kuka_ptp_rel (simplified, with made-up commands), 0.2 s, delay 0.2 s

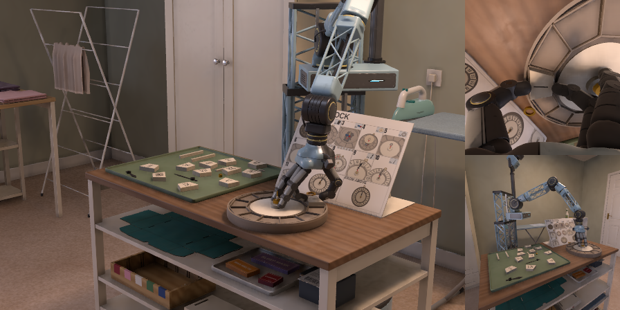R joints 0 62 -24 85 31 39 43, 790 -208 43, 0 -4 -100, 18 -98 4, 36, tips 0 -32 158, 30 109 169, 0 27 160, -30 109 168. Torso joints 628. Base. Camera 2711 -592 708, -96 7 -26, 7 100 0

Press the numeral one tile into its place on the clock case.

PTP_REL {A1 0.14, A2 0.49, A3 0.20, A4 -0.20, A5 0.12, A6 -0.31, A7 -0.05}
GRIP(21.3)
SET_index({index_x 0.0, index_y 1.0, index_z -0.7})
SET_ring({ring_x 0.0, ring_y 1.2, ring_z -0.9})
